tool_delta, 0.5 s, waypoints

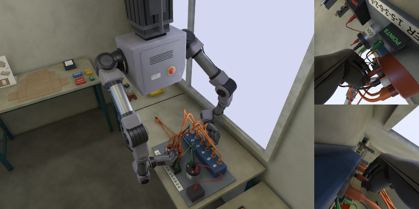R 256 1041 845, -55 14 -83, 83 0 -55, 8, tips 14 33 124, 21 58 126, 5 55 126, -12 43 56, -28 40 51. L 39 1020 793, 54 -1 84, -84 1 54, 3, tips 10 -37 123, 21 -57 125, 5 -54 126, -12 -43 56, -28 -40 51. Base. Camera 1983, -4 64 77, 100 6 0

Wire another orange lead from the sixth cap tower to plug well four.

R512496500500501499492t508546472i498471486m500474484r500499500l500500500 L501501500500502501497t511456472i498524488m500524485r500499500l500500500
